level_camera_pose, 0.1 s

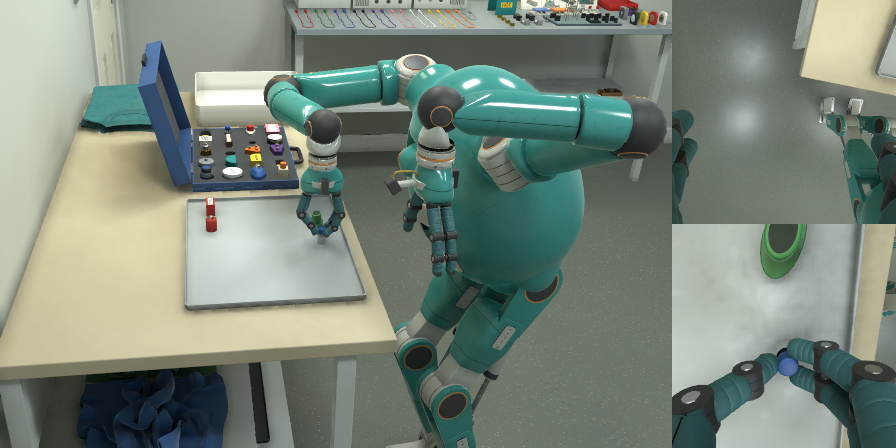R -3 785 1473, 0 100 0, 99 0 17, 6, tips 0 -12 145, 12 11 146, -12 11 146. L 172 616 1111, -1 100 0, -30 0 95, 126, tips 0 75 145, 12 -74 147, -12 -74 147. Base. Camera 827, 2 46 89, 100 -4 0
R499696618500600500599500517006t500500500i500500500m500500500 L543654528499600500470500595126t500500500i500500500m500500500 B500500500

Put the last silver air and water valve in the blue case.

R498690620500600500599500517000t500504498i500496498m500496499
